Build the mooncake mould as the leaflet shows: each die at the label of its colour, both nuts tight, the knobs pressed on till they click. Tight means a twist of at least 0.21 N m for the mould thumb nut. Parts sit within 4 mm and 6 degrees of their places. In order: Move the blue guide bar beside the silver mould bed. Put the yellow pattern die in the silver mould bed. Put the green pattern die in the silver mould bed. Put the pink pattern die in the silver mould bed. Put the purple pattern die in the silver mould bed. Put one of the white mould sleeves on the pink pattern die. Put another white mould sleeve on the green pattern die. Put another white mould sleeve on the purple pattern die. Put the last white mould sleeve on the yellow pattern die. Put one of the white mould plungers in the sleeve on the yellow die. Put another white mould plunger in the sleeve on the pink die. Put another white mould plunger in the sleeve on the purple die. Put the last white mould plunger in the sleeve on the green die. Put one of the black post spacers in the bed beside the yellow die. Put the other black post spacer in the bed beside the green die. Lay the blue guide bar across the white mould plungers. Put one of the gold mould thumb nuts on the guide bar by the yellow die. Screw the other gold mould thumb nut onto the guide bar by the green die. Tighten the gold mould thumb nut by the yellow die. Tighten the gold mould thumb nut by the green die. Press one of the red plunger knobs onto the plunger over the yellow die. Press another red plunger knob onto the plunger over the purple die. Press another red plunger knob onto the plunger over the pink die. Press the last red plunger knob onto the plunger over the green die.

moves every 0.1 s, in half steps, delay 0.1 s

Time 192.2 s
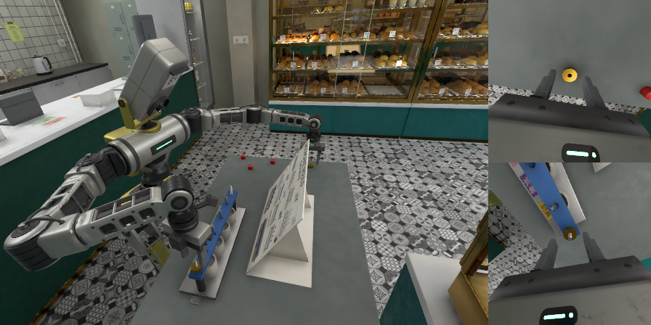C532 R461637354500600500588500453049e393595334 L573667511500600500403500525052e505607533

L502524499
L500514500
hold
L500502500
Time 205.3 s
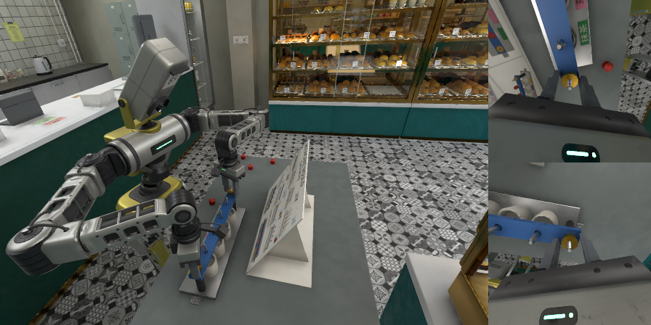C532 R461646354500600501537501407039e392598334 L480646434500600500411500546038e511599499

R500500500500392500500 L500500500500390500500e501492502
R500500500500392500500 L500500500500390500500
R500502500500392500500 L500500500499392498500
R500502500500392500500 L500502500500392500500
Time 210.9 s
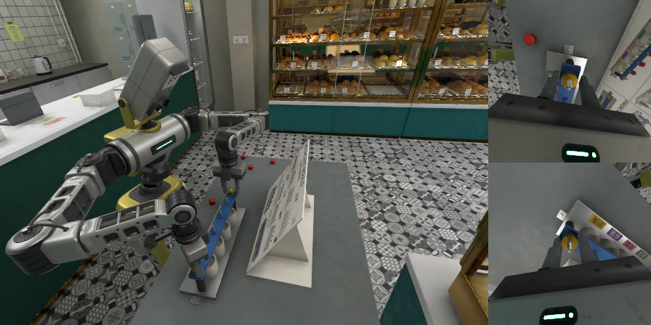C532 R461646354500600500446500584039e392598334 L480647434500600500596500473039e511601499

hold
R500500500500492500500 L500500500500492500500
R500500500500454500500 L500500500500454500500
R500500500500414500500 L500500500500414500500
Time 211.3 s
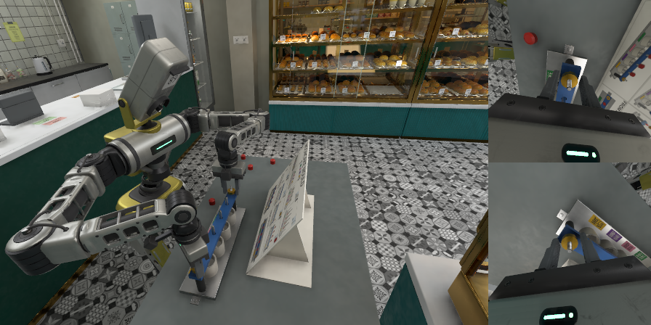C532 R461646354500600500433500575039e392598334 L480647434500600500599500489039e511601499

R500500500500396500500e500496500 L500500500500396500500e499500498
R500500500500392500500 L500500500500392500500
R500500500500390500500 L499500498498392501500
R500502500500390500500 L499500498498392501500e501492504
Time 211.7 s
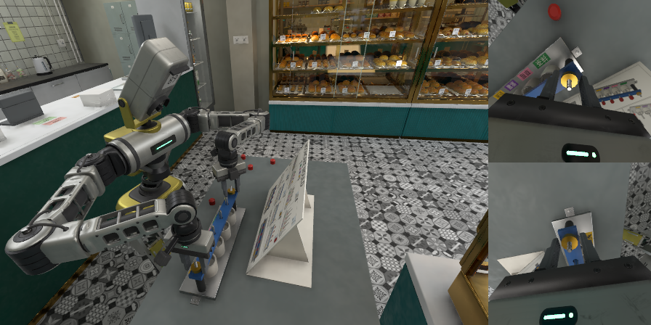C532 R461646354500600500400500503039e392598334 L480647434500600500577500564039e511601499

R500500500500392500500e500500500 L500500500500392500500
R500498500500392500500 L501500502501390502500
R500500500499392498500 L500500500500390500500
R500502500500392500500 L500502500500392500500
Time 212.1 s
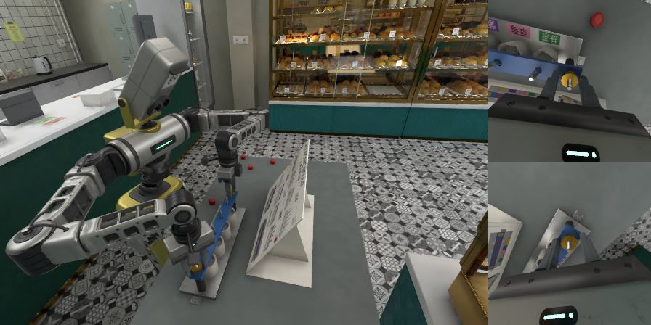C532 R461646354500600500431500428039e392598334 L480647434500600500504500600039e511600499

R500500500500392500500 L500500500500392500500
R500500500500392500500e498496501 L500500500500392500500
R500500500500392500500 L500500500500392500500
R500500500500392500500 L500500500500392500500
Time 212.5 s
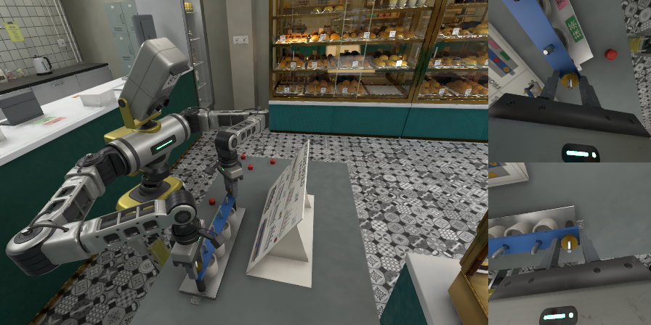C532 R461647353500600500506500400039e392598334 L480647434500600500429500570039e511600499

R500500500500390500500 L500500500500392500500
R500500500500390500500 L500500500500392500500
R500500500500392500500 L500500500500392500500e501492502
R500500500500392500500 L500500500500392500500
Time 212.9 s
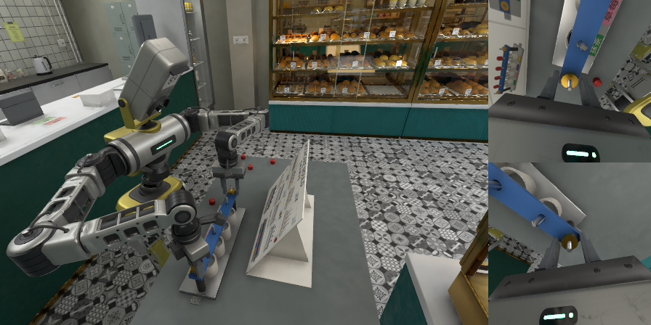C532 R461647353500600500571500430039e392599334 L480647434500600500400500506039e511599499

R500500500500392500500 L500500500500390500500
R500500500500392500500 L500500500500390500500
R500500500500392500500 L500500500500392500500e498490501
R500500500500392500500e503496501 L500500500500392500500
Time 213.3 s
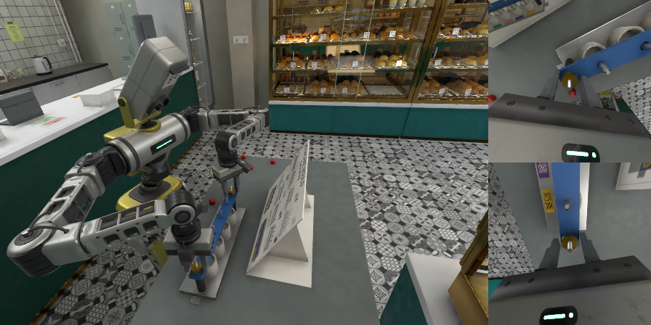C532 R461647354500600500599500515039e392600334 L480647434500600500436500423039e511597499

R500498500500392500500 L500498500500392500500
R500498500500392500500 L500498500500392500500
R500504500501392502500 L500502500500392500500
R502500499500392500500 L502500499500392500500
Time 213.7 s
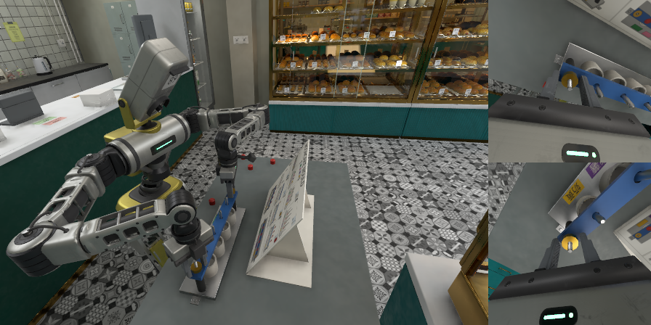C532 R461646353500600500564500577039e392599334 L480647434500600500504500400039e510596499

R500500500500390500500 L500500500500392500500
R498500501500398500500e500498500 L500500500500398500500
R500500500500438500500 L500500500500438500500
L500500500500478500500
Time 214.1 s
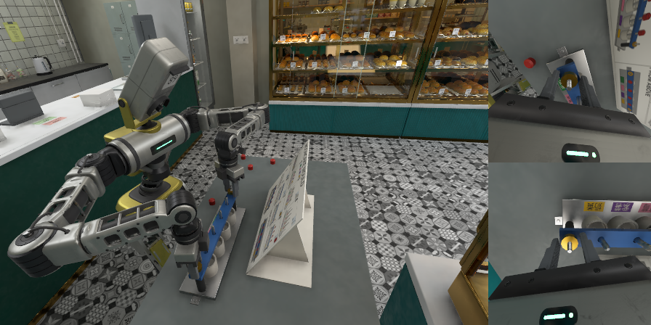C532 R461646354500600500490500600039e392599334 L481647434500600500573500432039e510595499

R500500500500498500500
R500500500
R500500500500500500476 L500500500501502502476
hold
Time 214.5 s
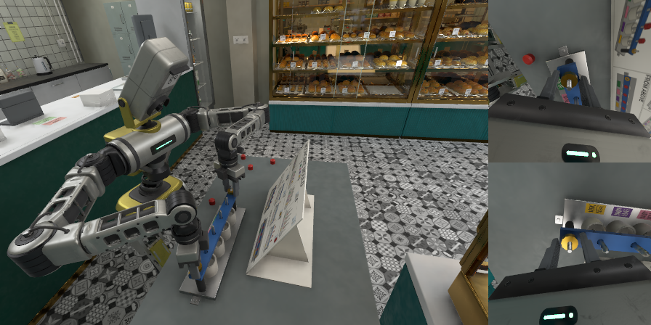C532 R461646354500600500489500599028e392599334 L480647434500600500574500433029e510595499

hold
hold
R500500500500508500500 L500500500500508500500
R500500500500546500500 L500500500500546500500
R500500500500586500500 L500500500500586500500
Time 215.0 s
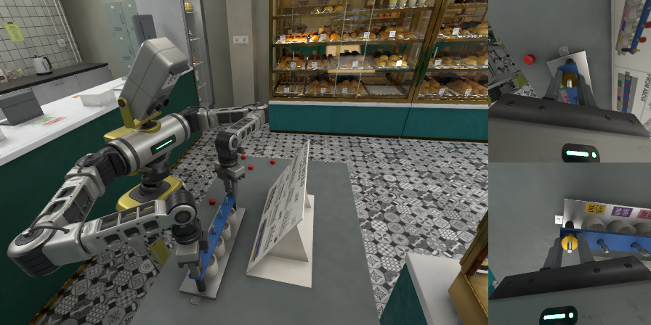C532 R461646354500600500491500600028e392599334 L480647434500600500573500431029e510595499

R500500500500604500500 L500500500500604500500
R500500500500608500500e500494500 L500500500500608500500e500502500
R500500500500610500500 L500500500500610500500
R500500500500610500500 L500500500500610500500
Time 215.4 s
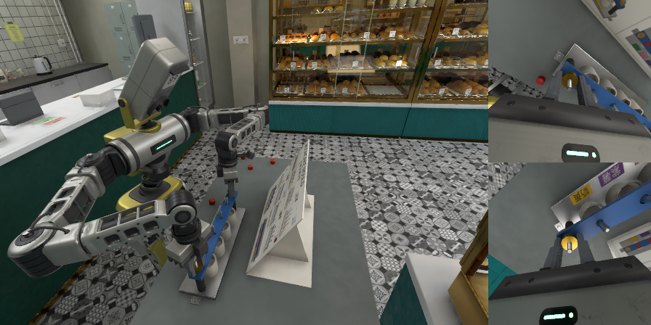C532 R461646354500600500560500580028e392599334 L480647434500600500508500400029e510596499

R500500500500608500500 L500500500500608500500
R500500500500608500500 L500500500500608500500
R500500500500608500500 L500500500498610501500
R499500498500608500500e498494501 L500500500498610501500
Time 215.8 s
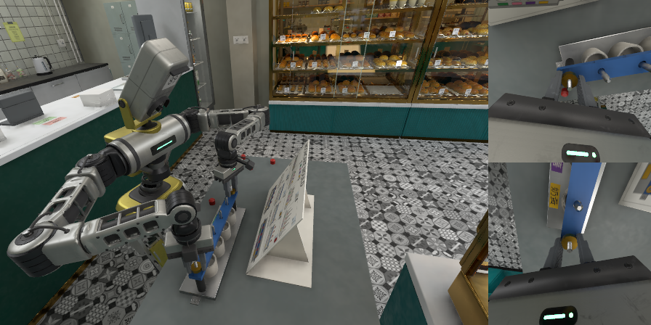C532 R461647354500600500600500509027e392599334 L480647434500600501432501427029e511597499

R499500498500610500500 L500500500500608500500
R499500498500610500500 L500500500500608500500
R499500498500608500500 L500500500500608500500
R500500500500608500500 L500500500500608500500
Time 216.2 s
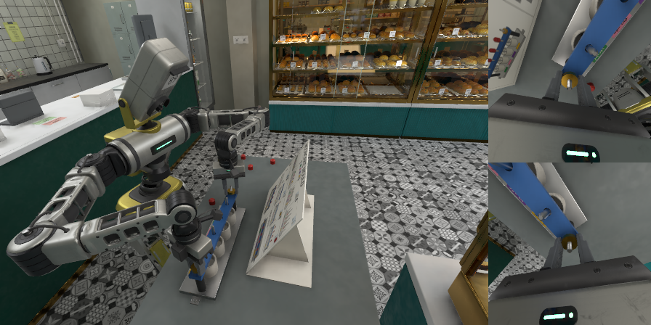C532 R462647354500600500567500425027e392599334 L480647434500600500401500512029e511599499

R500500500500610500500e498492501 L502500499500610500500
R500500500500608500500 L502500499500610500500
R500500500500608500500 L502500499500608500500
R500500500500608500500 L502500499500608500500
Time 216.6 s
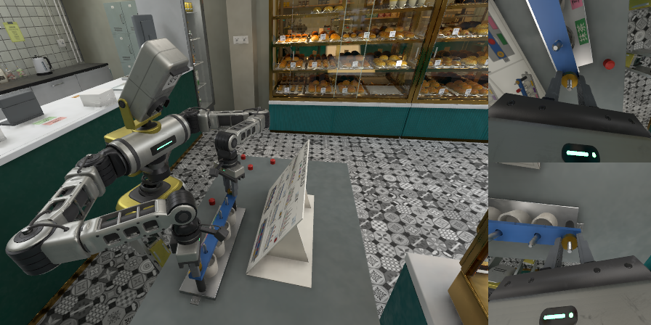C532 R462647354500600500500500400027e392598334 L480647434500600500434500575029e511600499

R500500500500608500500 L502500499500608500500e501498502
R500500500500610500500 L502500499500608500500
R500500500500610500500 L502500499500608500500
R500500500500608500500 L502500499500608500500
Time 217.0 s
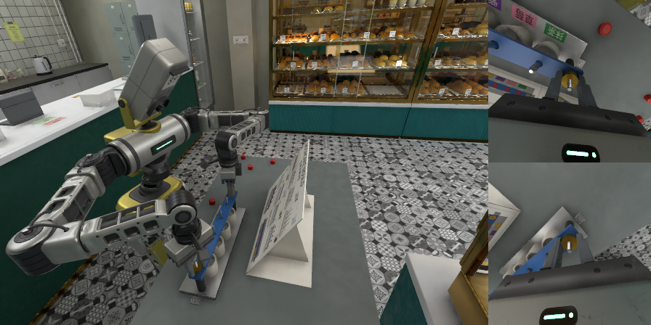C532 R461647354500600500426500433027e392598334 L480647434500600500511500599029e511600499

R500500500500608500500 L502500499500610500500
R500500500500608500500e496494499 L502500499500610500500
R500500500500608500500 L502500499500608500500
R500500500500608500500 L502500499500608500500
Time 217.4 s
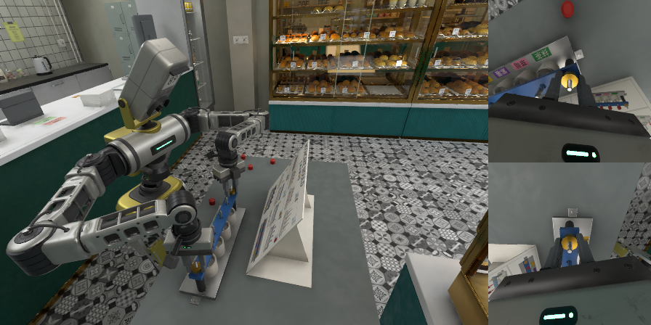C532 R461647354500600500400500509027e392598334 L480647434500600500581500558029e511601499

R500500500500610500500 L502500499500608500500
R500500500500602500500 L502500499500600500500
R500500500500562500500 L502500499500562500500
R500500500500522500500 L500500500500522500500
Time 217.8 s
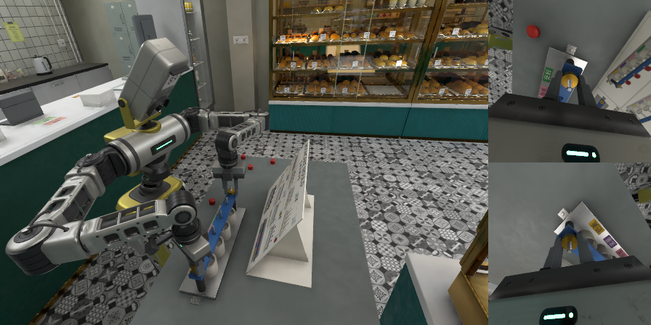C532 R461647354500600500438500578027e392598334 L480647434500600500598500482029e510602499

hold
hold
R500500500500500500512 L502500499500500500510
hold
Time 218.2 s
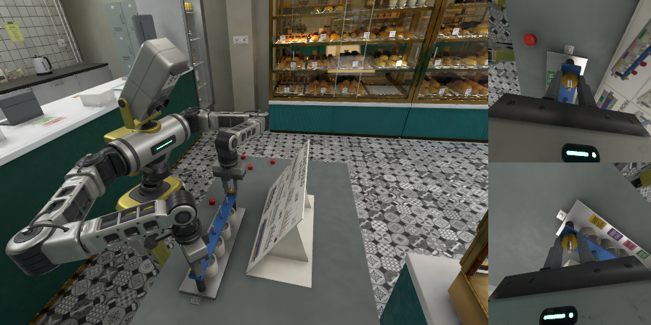C532 R461647354500600500446500584027e392598334 L480647434500600500596500473029e511602499

hold
hold
R500500500500492500500 L498500501500492500500
R500500500500452500500 L498500501500454500500e500492500
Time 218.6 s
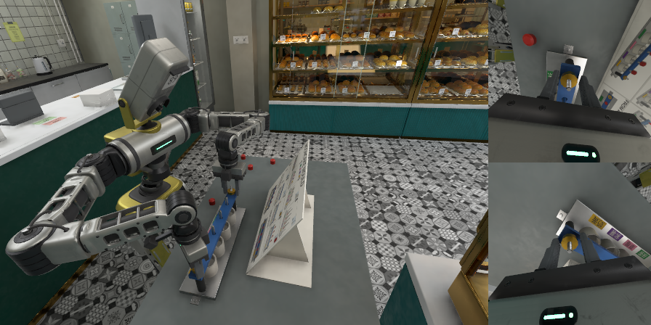C532 R461647354500600500445500584039e392598334 L481647434500600500596500473039e511602499

R500500500500412500500 L500500500500412500500
R500500500500396500500e503496501 L500500500500394500500
R500500500500392500500 L500500500500392500500
R500500500500390500500 L500500500500392500500
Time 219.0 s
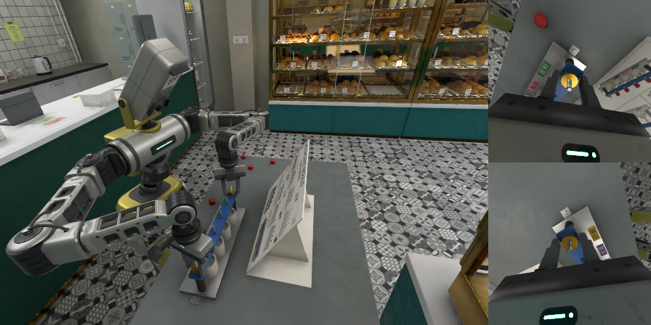C532 R461647354500600500406500533039e392598334 L480647434500600500593500537039e511601499

R500502500500392500500 L500500500500392500500
R500500500500392500500 L500500500500392500500
R500500500500392500500 L500500500500392500500e501492502
R500500500500392500500 L500500500500390500500
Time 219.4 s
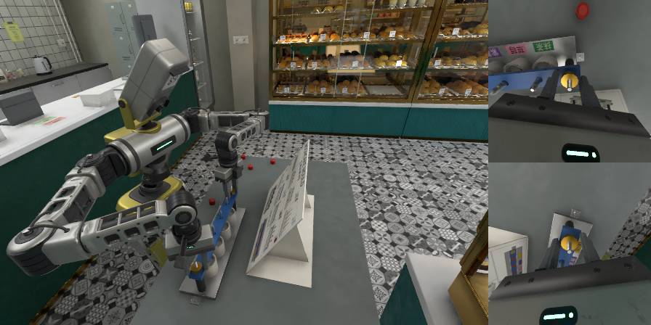C532 R461647354500600500407500462039e392599334 L480647434500600500545500589039e511601499

R500500500500390500500 L500500500500390500500
R500500500502390499500e498496501 L500500500500392500500
R500500500502392499500 L500500500500392500500
R500500500499392498500 L500500500500392500500
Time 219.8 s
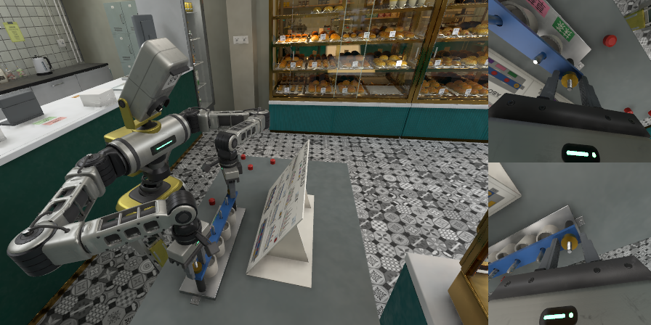C532 R461647354500600500466500406039e392598334 L480647434500600500464500593039e511600499

R500500500499392498500 L500500500500392500500
R500500500500392500500 L500500500500392500500
R500500500500392500500 L500500500500392500500e501492502
R500500500500392500500 L502500499500390500500
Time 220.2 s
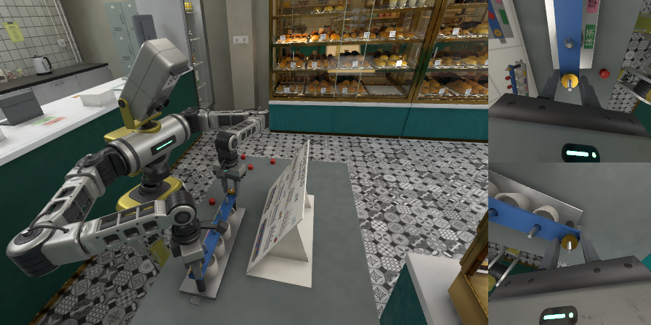C532 R461647354500600500546500411039e392599334 L480647434500600500407500536039e511600499

R500500500500392500500 L500500500499390498500
R500500500500390500500 L500500500500392500500
R500500500500390500500 L500500500500392500500
R500500500500392500500e499502498 L500500500500392500500e500490500
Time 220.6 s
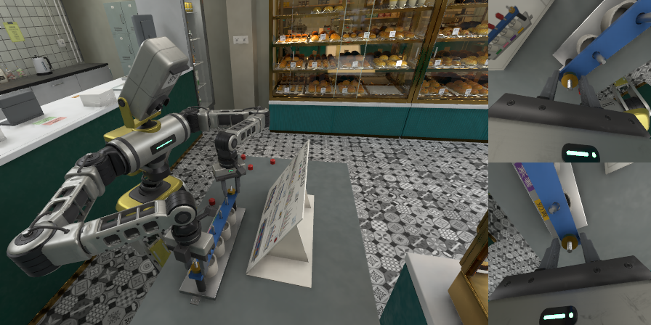C532 R461647354500600500599500485039e392599334 L480647434500600500416500446039e511599499

R500500500500392500500 L500500500500392500500
R500500500500392500500 L500500500500392500500
R500500500500392500500 L500500500500392500500
R500500500500392500500 L500500500500390500500
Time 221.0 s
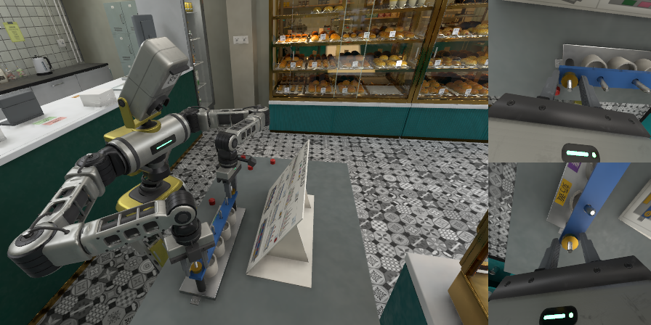C532 R461647354500600500584500554039e392600334 L481647434500600500473500404039e511597499

R500500500500392500500 L500500500500390500500
R500500500500392500500e499492498 L500500500500392500500
R500500500500398500500 L500500500501400502500e498488501
R500500500500436500500e500496500 L500500500501438502500
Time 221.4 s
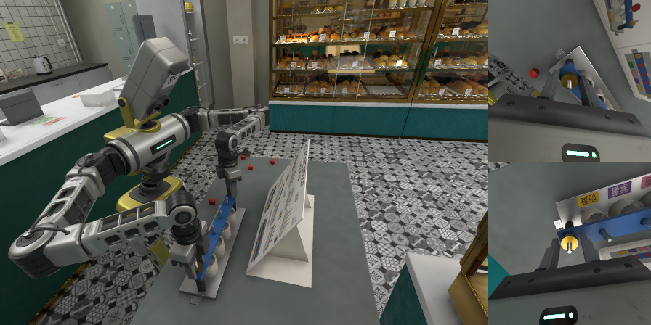C532 R461647354500600500507500600039e392600334 L480647434500600500561500420039e510596499

L500498500500478500500e500498500
R500498500
hold
R500500500500500500476 L500500500500502500476
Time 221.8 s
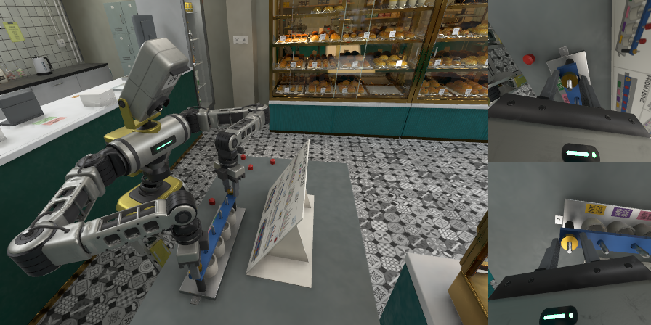C532 R461647354500600500488500599039e392599334 L480647434500600500574500433039e510596499

R500500500 L500500500
L500500500500500500500
hold
R500500500500508500500 L500500500500508500500
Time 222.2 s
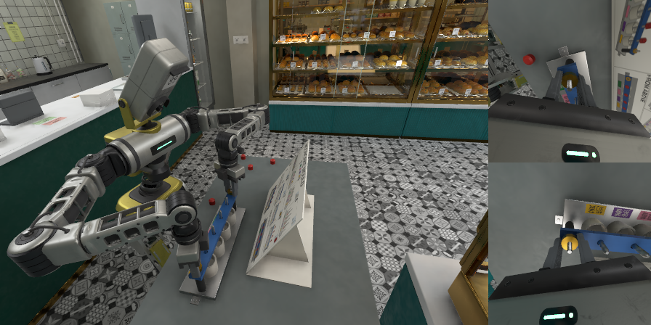C532 R461647354500600500488500599029e392599334 L480647434500600500574500433028e510596499

R500500500500546500500 L500500500500546500500
R500500500500588500500 L500500500500586500500
R500500500500606500500 L500500500500604500500
R500500500500608500500 L500500500500608500500
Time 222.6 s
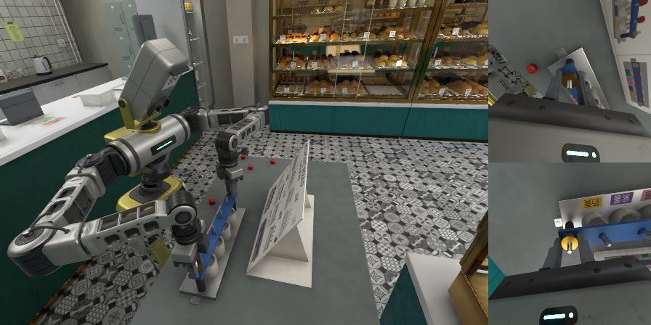C532 R461647354500600500523500597029e392599334 L480647434500600500547500412028e511596499

R500500500498608501500e498496501 L500500500500610500500
R499500498498608501500 L500500500500610500500
R499500498500608500500 L500500500500608500500
R499500498500610500500 L500500500500608500500
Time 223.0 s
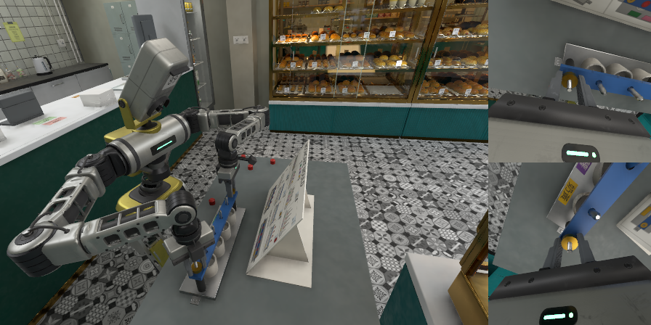C532 R461647354500600500592500540029e392599334 L480647434500600500457500410028e511598499

R499500498500610500500 L500500500500608500500
R499500498500608500500e501494502 L500500500500608500500e501500504
R499500498500608500500 L500500500500608500500
R499500498500610500500 L500500500500608500500
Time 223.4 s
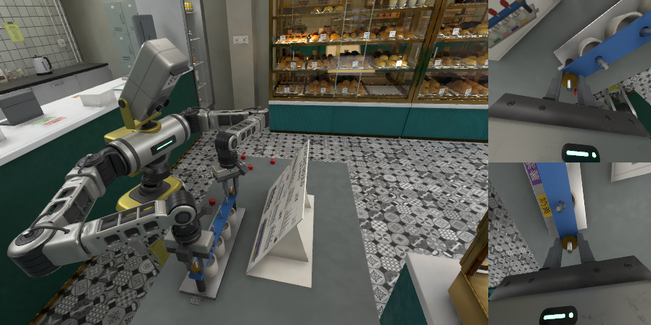C532 R462647354500600500591500459029e392599334 L480647434500600500404500471028e511599499

R499500498501610502500 L500500500500610500500
R499500498501608502500 L500500500500610500500
R497500499500608500500e498494501 L500500500500608500500
R497500499500610500500 L502500499500608500500
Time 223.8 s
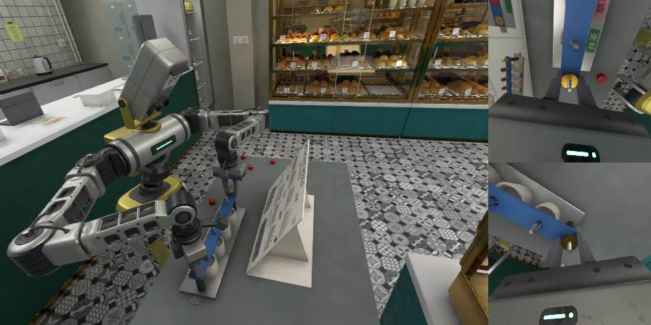C532 R462647354500600500541500409029e392599334 L480647434500600500409500542028e511600499

R497500499501610502500 L502500499500608500500
R498500501501608502500 L502500499500608500500
R498500501501608502500 L502500499500608500500e501496504
R498500501500608500500 L500500500500608500500
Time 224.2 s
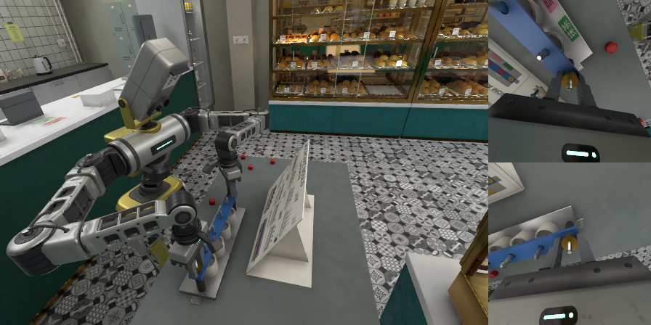C532 R462647354500600500450500413029e392599334 L480647434500600500479500598027e511600499

R498500501500608500500 L500500500500608500500
R498500501500608500500e498494501 L500500500500610500500
R498500501500610500500 L500500500500610500500
R498500501502610499500 L500500500500608500500
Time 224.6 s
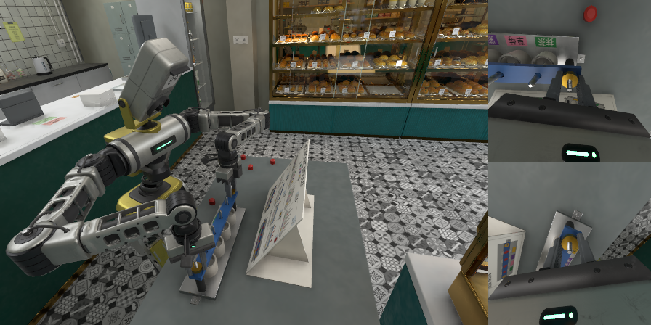C532 R462647353500600499405500468029e392598334 L480647434500600500550500587027e511601499

R500500500502608499500 L500500500500608500500
R500500500500608500500 L500500500500608500500e501498502
R500500500500608500500 L500500500500608500500
R500500500500602500500 L500500500500602500500
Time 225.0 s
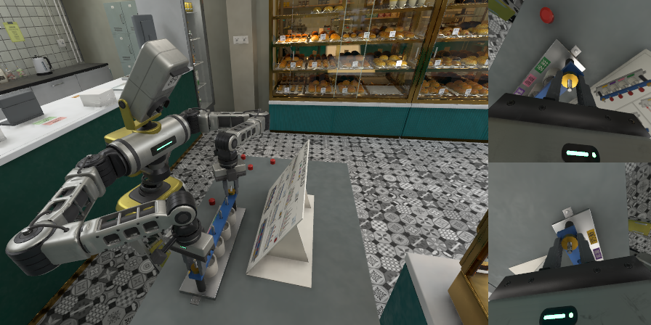C532 R461647353500600500418500557029e392598334 L480647434500600500599500512027e511601499

R500500500500564500500 L500500500500564500500
hold
hold
R500500500500500500500
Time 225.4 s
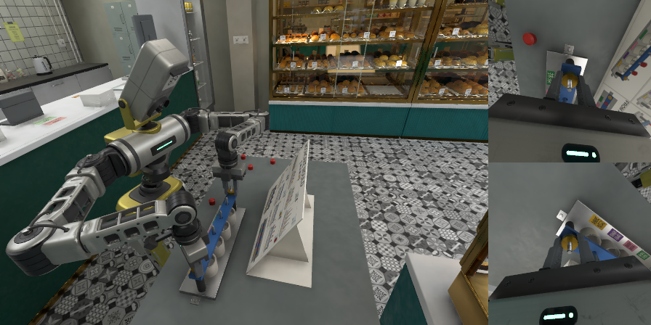C532 R461647353500600500446500584029e392598334 L480647434500600500596500473027e511602499

R500500500500500500510 L500500500500500500512
hold
hold
hold
